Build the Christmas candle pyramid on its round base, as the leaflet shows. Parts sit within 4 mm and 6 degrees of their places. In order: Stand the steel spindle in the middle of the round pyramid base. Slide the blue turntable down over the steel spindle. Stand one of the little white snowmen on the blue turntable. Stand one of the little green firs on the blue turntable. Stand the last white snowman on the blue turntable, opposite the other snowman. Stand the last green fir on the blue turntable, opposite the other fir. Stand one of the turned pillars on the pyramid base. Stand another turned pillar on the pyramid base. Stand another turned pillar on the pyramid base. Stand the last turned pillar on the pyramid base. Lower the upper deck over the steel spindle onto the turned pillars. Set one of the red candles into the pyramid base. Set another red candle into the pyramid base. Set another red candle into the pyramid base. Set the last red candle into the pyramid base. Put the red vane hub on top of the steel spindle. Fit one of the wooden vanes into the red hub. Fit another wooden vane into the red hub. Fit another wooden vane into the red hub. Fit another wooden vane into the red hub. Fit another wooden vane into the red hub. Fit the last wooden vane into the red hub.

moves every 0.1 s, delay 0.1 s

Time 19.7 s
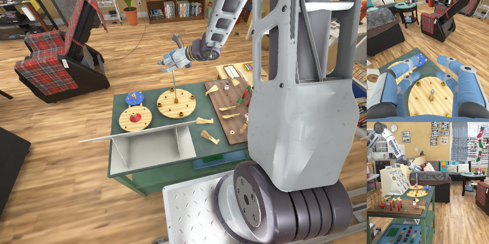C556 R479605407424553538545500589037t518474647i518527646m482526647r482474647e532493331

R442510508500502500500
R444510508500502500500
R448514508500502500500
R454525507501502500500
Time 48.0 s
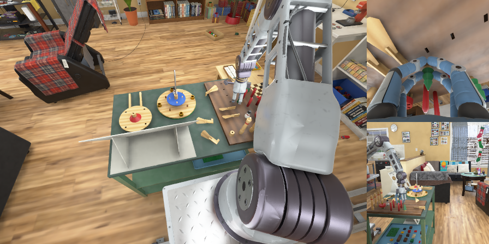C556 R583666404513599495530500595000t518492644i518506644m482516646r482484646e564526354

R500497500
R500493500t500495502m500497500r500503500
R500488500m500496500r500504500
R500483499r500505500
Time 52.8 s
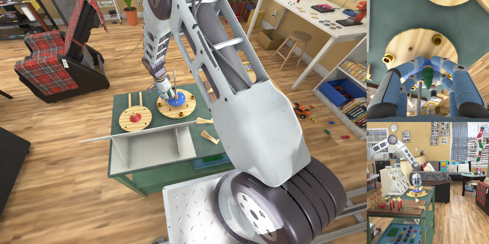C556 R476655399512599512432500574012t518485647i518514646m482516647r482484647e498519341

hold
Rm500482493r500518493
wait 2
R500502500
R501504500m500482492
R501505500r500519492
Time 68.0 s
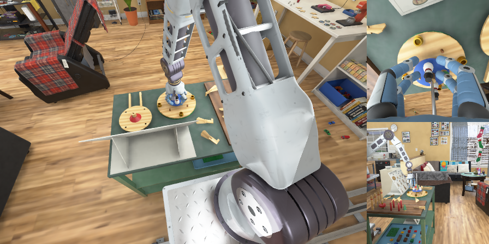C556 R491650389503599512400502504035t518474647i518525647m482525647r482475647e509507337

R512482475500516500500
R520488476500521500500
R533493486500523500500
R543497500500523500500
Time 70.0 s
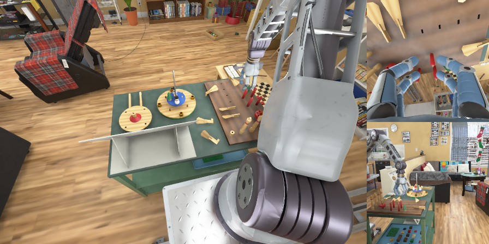C556 R590642411513599499501501600036t518474647i518526647m482526647r482474647e567514347

R530509527500523499500
R513514530501522499500
R497517529501519499500
R488516525501516500500
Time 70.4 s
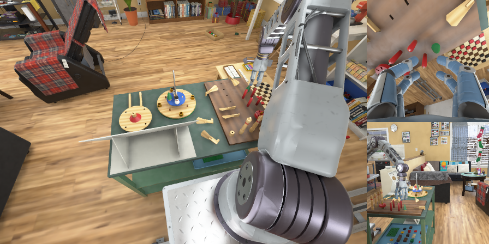C556 R607645423513599494538501593036t518474647i518526647m482526647r482474647e575530353

R488511517501510500500
R494506509500505500500
R498502503500502500500
hold
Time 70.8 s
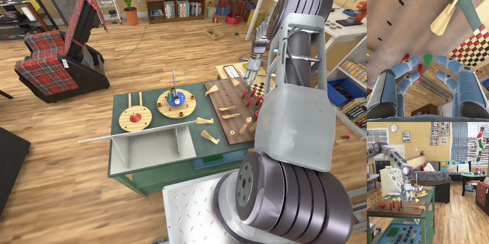C556 R603650431512599492553501585036t518474647i518526647m482526647r482474647e573541358

hold
hold
hold
R499504501
R499509501
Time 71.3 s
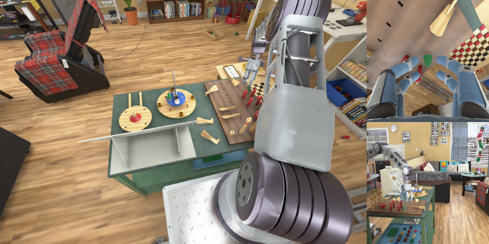C556 R603651431512599492553500585036t518474647i518526647m482526647r482474647e573541358

R499518500
R500524500
R500528501
R500525500t500502500i500498500m500498500r500502500
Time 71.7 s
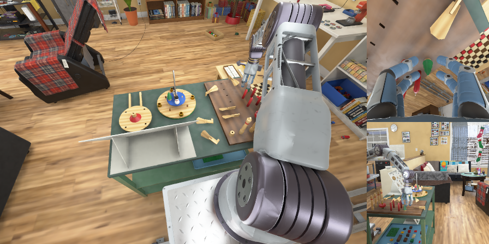C556 R603659432512599492553501585036t518474647i518526647m482526647r482474647e573546359

R500518500t500505500i500495500m500495500r500505500
R500511500i500495500m500495500
Rt500505500i500495500m500495500r500505500
Rt500503499i500494498m500495498r500505498
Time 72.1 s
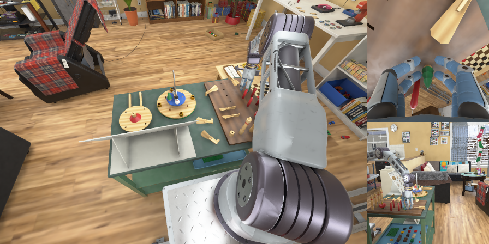C556 R603666432512599492553501585027t518478646i518522647m482522647r482478647e573553360

Rt500501500i500499500m500499500r500501500
Rt500503500i500497500m500497500r500503500
Rt500504501i500497501m500497501r500503501
Ri500496500m500496500r500504500
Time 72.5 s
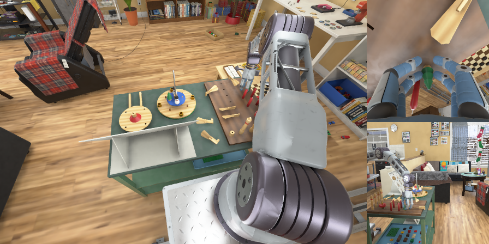C556 R603666432512599492553500585020t518482646i518518646m482519646r482481646e573553360

Rt500501499i500498499m500498499r500502499
Rt500503498i500494497m500493497r500507497
Rt500504498i500493497m500491497r500509497
Rt500505499i500492498m500490497r500510497
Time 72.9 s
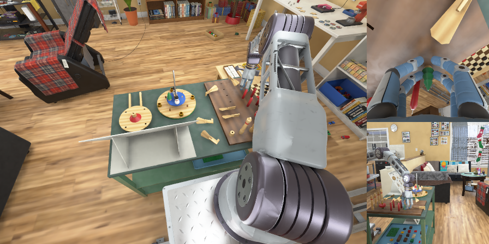C556 R603666432512599492553500585013t518485646i518514645m482517646r482483646e573553360

Rt500503499i500495499
hold
hold
R500499500
R500497500
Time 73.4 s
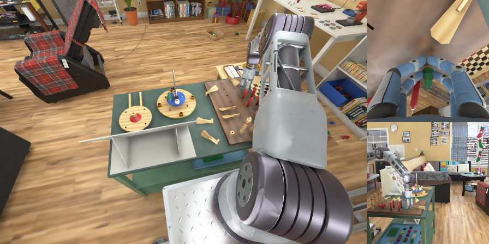C556 R603666432512599492553500585001t518489644i518507643m482516646r482484646e573553360

R500493500
R499488500
R498482500500501500500
R495479499500503500500
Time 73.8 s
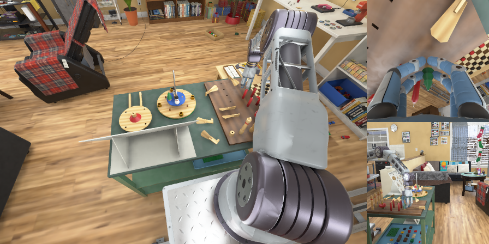C556 R603662432512599492553501585001t518489644i518507643m482516646r482484646e573550360

R486480497500509500500
R474482494500516500500
R459486491500525500500
R449491488500532500500
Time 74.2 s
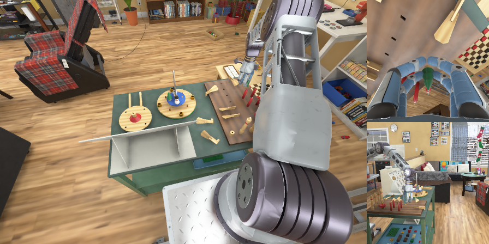C556 R594654430510599491568500573001t518489644i518507643m482516646r482484646e570542359

R442494487500535500500
R440494486500537500500
R439495486500538501500
R439495486500538501500
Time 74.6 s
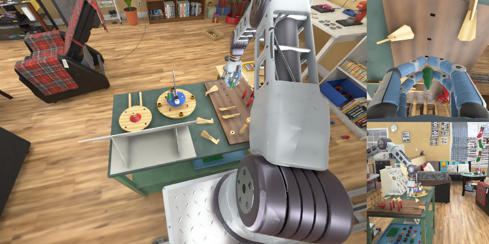C556 R569651424505599487596499528001t518489644i518507643m482516646r482484646e558532358

R439495486500538501500
R438495486500538501500
R439495486499538501500
R439495486499538501500
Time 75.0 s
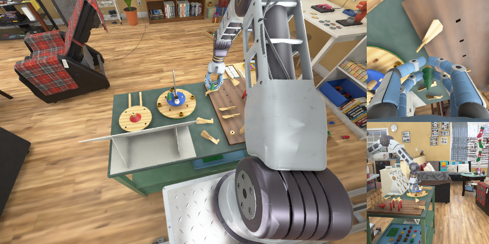C556 R541649417496599487596500471001t518489644i518507643m482516646r482484646e545524355

R440495486500538501500
R441496485500537500500
R448499487500533500500
R458504490500527501500
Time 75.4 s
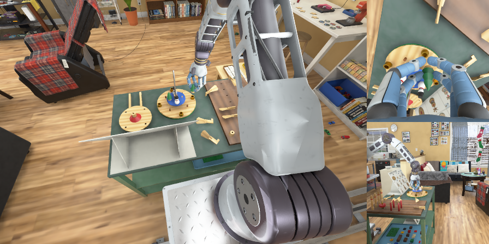C556 R515647411490599491566499425001t518489644i518507643m482516646r482484646e532518351

R473508493500518501500
R485510496500510501500
R493508499
R498505500
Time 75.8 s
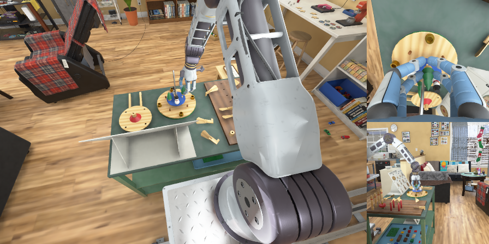C556 R504650409488599494546500411001t518489644i518507643m482516646r482484646e525518350

hold
hold
hold
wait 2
R499502500498500500500
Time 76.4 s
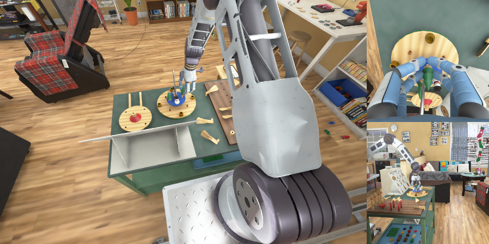C556 R504651409488599494547500412001t518489644i518507643m482516646r482484646e525519351

R498504501497500501500
R498506501
R499507501499500501500
R500507500499500500500
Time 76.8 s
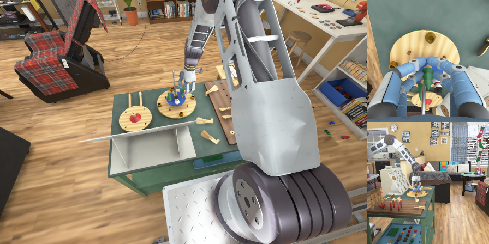C556 R504653409487599491547498412001t518489644i518507643m482516646r482484646e525521352

R501505500
hold
hold
hold
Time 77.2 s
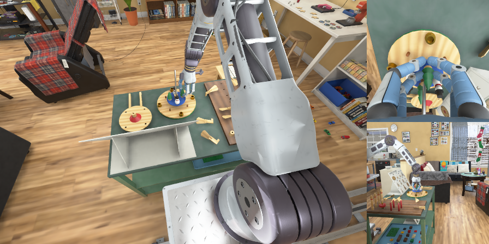C556 R504655409487599490547497412001t518489644i518507643m482516646r482484646e525523353

hold
hold
R500503499
R499505500500499500500
R499505502500495500500
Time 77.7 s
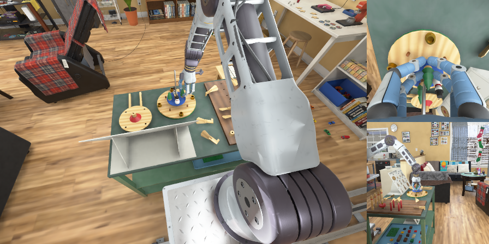C556 R504655409487599490547498412001t518489644i518507643m482516646r482484646e525523353

R499502504500492500500
R499501503500494500500
hold
Rt500497501i500504501m500495498r500505498
